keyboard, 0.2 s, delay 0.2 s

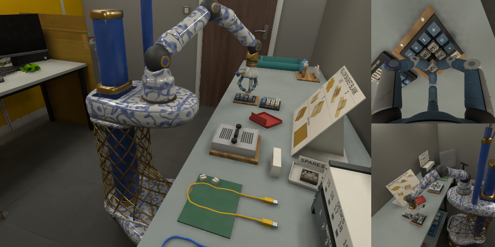R 363 475 1269, -1 100 -1, 4 1 100, 18, tips 0 -18 132, 15 8 132, -14 7 133. Base. Camera 521, 1 48 88, 100 -2 0

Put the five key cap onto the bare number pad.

> d1 x15
